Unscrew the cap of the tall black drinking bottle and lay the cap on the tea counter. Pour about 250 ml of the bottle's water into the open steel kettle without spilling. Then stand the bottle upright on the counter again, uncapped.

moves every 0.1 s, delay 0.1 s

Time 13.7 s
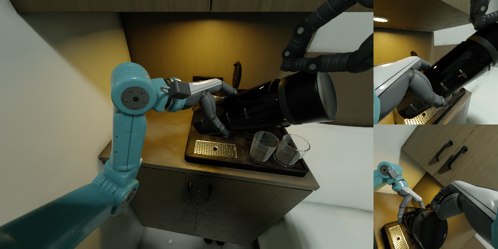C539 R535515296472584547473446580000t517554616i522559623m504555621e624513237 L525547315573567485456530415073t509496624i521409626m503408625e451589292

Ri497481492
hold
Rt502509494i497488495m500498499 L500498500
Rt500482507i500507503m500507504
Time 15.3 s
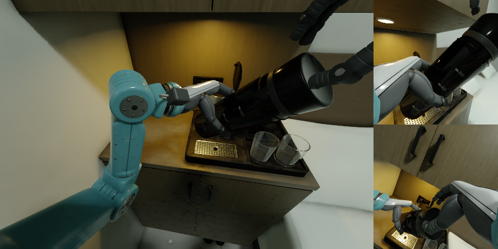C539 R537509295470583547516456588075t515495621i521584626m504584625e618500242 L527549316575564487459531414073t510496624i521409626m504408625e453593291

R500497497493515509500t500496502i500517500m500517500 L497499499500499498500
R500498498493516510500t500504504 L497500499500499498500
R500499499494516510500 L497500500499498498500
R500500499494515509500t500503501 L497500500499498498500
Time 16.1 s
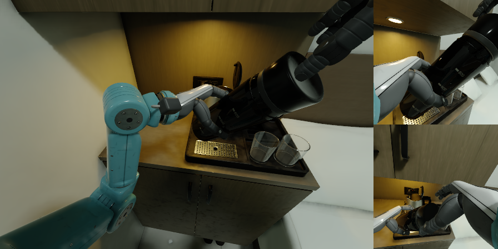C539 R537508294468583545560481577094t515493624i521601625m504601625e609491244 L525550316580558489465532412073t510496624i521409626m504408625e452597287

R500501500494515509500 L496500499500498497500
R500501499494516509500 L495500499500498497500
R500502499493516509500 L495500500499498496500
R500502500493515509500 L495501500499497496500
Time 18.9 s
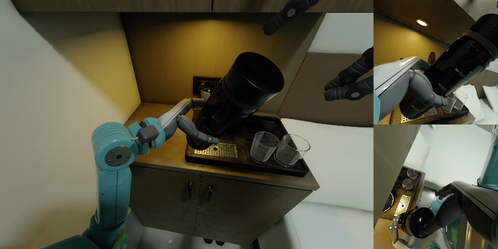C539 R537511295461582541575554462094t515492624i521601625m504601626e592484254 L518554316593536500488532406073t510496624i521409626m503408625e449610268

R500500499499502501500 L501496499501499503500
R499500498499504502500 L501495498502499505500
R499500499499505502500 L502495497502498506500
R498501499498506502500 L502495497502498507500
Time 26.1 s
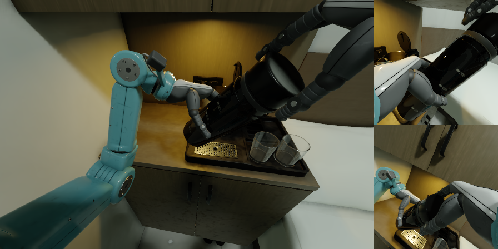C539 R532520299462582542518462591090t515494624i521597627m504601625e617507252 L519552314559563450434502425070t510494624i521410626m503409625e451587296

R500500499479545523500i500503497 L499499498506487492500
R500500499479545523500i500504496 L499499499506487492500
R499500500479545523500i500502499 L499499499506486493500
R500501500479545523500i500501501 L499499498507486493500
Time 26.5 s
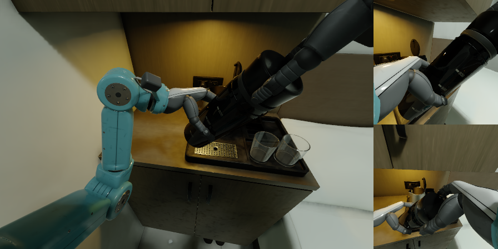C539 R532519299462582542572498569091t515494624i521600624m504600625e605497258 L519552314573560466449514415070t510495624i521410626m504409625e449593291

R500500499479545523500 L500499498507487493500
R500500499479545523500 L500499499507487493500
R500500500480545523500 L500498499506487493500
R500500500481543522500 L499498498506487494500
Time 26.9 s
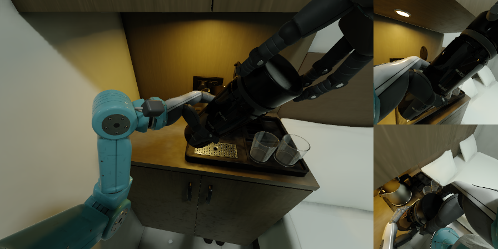C539 R532520299462582542592539506092t515494624i521600625m504600625e593491262 L520552315583554488469527409071t510495624i521410626m504409625e449600284

R500500500483537519500 L500498498506488495500
R500500500486529515500 L500499499505491496500
R500500500492517508500 L500499499503495497500
R499500500498506503500
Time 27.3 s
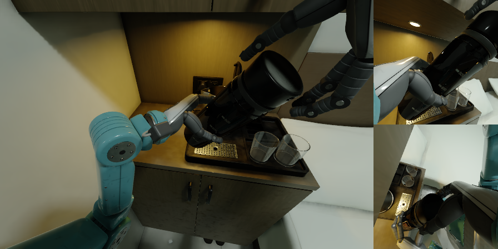C539 R532520299462582542570555454092t515494624i521600625m504600625e591492265 L520552315588548505486535408071t510495624i521410626m504409625e450606276

R499500499 L499498499500500500500
hold
Rt500501500i500499500
Rt500506500i500495500m500495500
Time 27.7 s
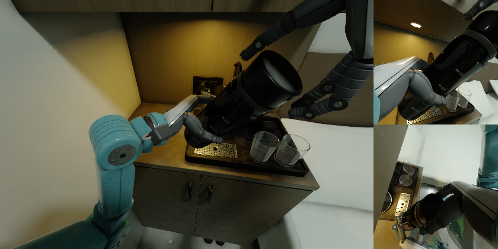C539 R532520299462582543568556452092t515494624i521600625m504600625e591492265 L520552315588547505486535407071t510495624i521410626m504409625e450607275

Ri500495500
Rt500505500i500495500
Rt500505500i500495500m500495500
Rt500505500i500495500m500495500
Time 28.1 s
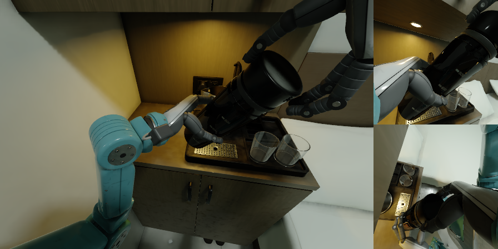C539 R532520299462582543568556453079t515500624i521593625m504595625e591492265 L520552315588547505486535407071t510495624i521410626m504409625e450607275

Rt500505500i500495500m500495500
Rt500501500i500495500m500495500
Ri500499500m500495500
Rm500495500
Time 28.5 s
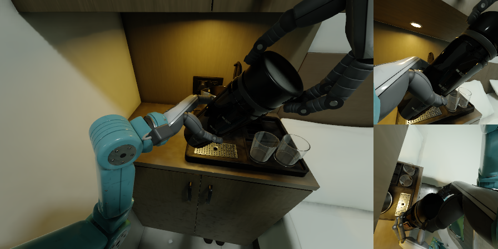C539 R532520299462582543568556453073t515502624i521590625m504589625e591492265 L520552315588547505486535407070t510495624i521410626m504409625e450607275

Ri500499500m501500500
Rt501518500i500488500m500496499
Rt502535497i499478499m500490499
Rt503545493i499472497m500485498
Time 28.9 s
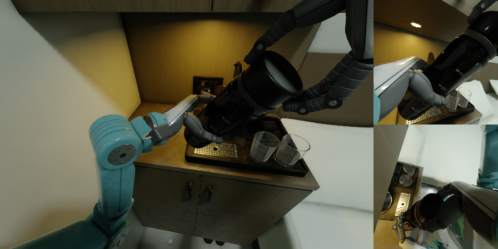C539 R532520299462582543568556453071t515503624i521589625m504588625e591492265 L520552315588547505486535407070t510495624i521410626m504409625e450607275

hold
R500500499502495497500t502543491i499471496m501485497 L500498500499502501500
R500500499506487493500 L500498500498504503500
R500500499511475487500 L499497500497508505500
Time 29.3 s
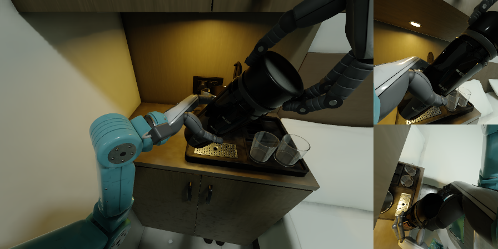C539 R532520299463582543572555457068t516505625i521588625m504587625e591492265 L520552315588548503484534407070t510495624i521410626m504409625e450606275

R500499499516464481500 L499497500495511506500
R500499499520458478500 L499498501494513507500
R501499499521456477500 L499498501494514508500
R501499499520455477500 L499498501494514508500
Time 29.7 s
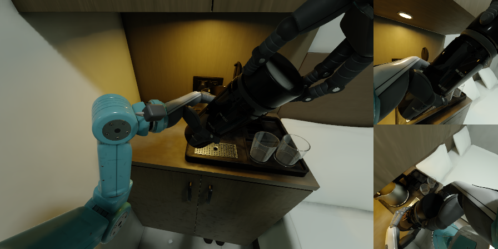C539 R532519299462582543592536513068t516505624i521588625m504587625e592492264 L520552314583555486467526409070t510495624i521410626m504409625e449601283

R501499499520455476500 L500498501494514508500
R501499499521456476500 L500498501493514508500
R501498498521456477500 L500498501493514508500
R501498498520455477500 L500498501494514507500
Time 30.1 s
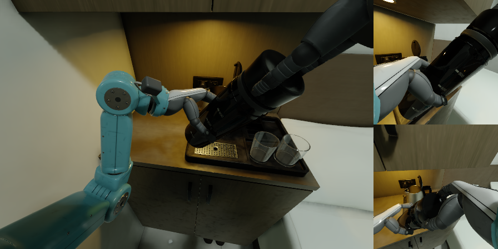C539 R532519299462582543562488578068t516505624i521588625m504587625e605500261 L519552314569561461444511418070t510494624i521410626m504409625e449592292

R501498499520455476500 L500498502494513508500
R501498499521456477500 L500498502494513508500
R501498498521455477500 L500499502494514508500
R501497498521455477500t501542492i500471496m501485498 L500499501493514508500
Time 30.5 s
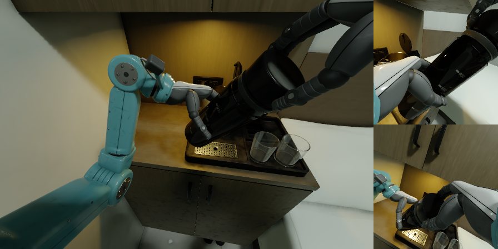C539 R532519298463583542503456590068t516505624i521588625m504588625e618512256 L519552314555563445430500429070t509494624i521410626m504409625e450587297

R501497499520455477500 L500499501493513508500
R501497499518459480500 L500499502494512507500
R501496499516465483500 L500499502495510507500
R501497500511476489500 L500499501497507505500
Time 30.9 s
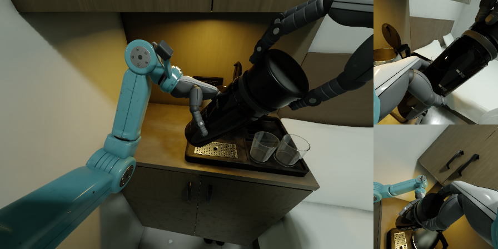C539 R533518298463582543435444552068t514505624i522588625m504588625e627529248 L518552313535562430417485446070t509494624i521410626m504408625e453578302

hold
hold
hold
hold
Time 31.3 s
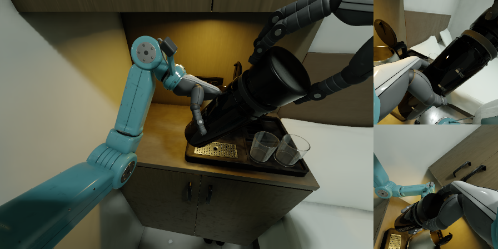C539 R533518298462582543428445543068t514505624i522588625m504588625e627530249 L518552313532561428416483448070t509494624i521410626m504408625e453576302

R500499499
R501497498
R502494497
R505490494t505542492i498471496
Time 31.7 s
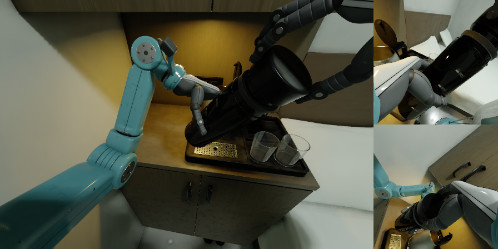C539 R533517298462582543428445543068t513505624i522588625m504588625e627530249 L518552313532561428416483448070t509494624i521410626m504408625e453576302

R506486490499500499500 L499498501500499500500
R504484481497501498500 L498498504500498499500
R499487472494502497500 L497497508499497498500
R489500465490503496500 L494497514498495496500
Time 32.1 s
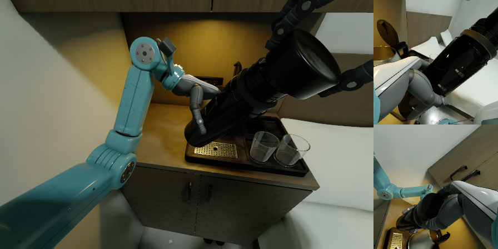C539 R535512292464584541428447545068t515505624i521588625m504588625e627527248 L518552314534561428417483446070t510494624i521409626m504408625e453577302

R479514466487505494500 L492498520497492494500
R470527485487505494500 L490498525497490493500
R466534505488504494500 L490498526497490493500
R467537520491503495500 L491498525497491493500
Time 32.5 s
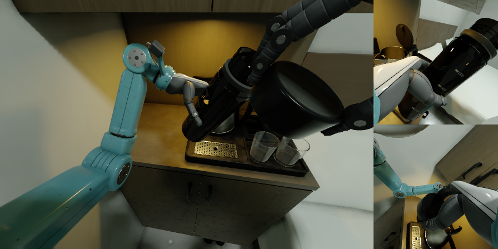C539 R526519282474592527428462558068t515505624i521588625m504588625e623519252 L515552323548553430423488438070t510494624i521409626m504408625e450579302

R470535527493502496500 L492498522497491493500
R471534530495502497500 L492497520497492494500
R472534532496502497500 L492497519497492494500
R473534534496503497500 L493498519498492494500
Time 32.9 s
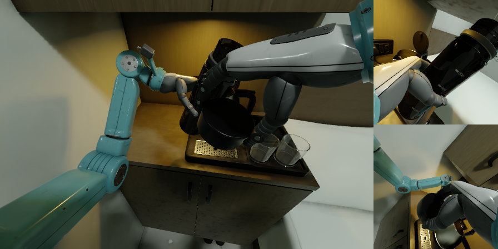C539 R512536295481597518428474564068t515505624i521588625m504588625e609519270 L512551334563543435431492428070t510494624i521409626m504409625e447581301

R474535534496503497500 L493498518498492495500
R475536533496504497500 L493498518497493495500
R476536533496505497500 L493498519497493494500
R476536534497506497500 L493498519498492494500
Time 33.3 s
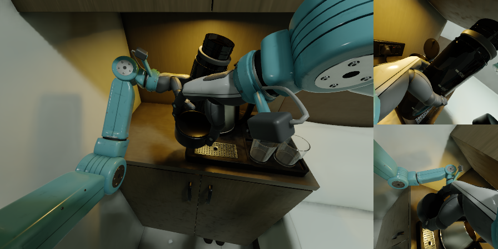C539 R503550307486598513430481569068t515505624i521588625m504588625e600522278 L510551341571536440437494422070t510494624i521409626m504409625e446582300

R477537534497506497500 L493498518498492495500
R478539533496507497500 L493497517497492495500
R479539533496508497500 L493498518497493495500
R480540533497509496500 L493498518497493494500
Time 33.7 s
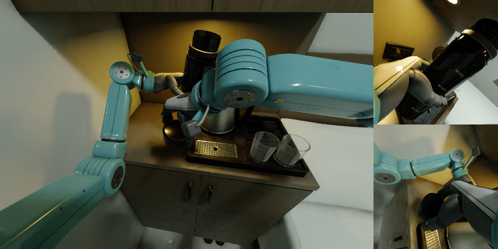C539 R493566320492599507436490576068t515505624i521588625m504588625e587528287 L507550349580527447446495416070t510494624i521409626m504409625e445583299

R481541532497509496500 L493498518498492494500
R482542531497508497500 L494498518498492494500
R484542529497508498500 L494498519497492494500
R488541522498506498500 L494498518497492495500
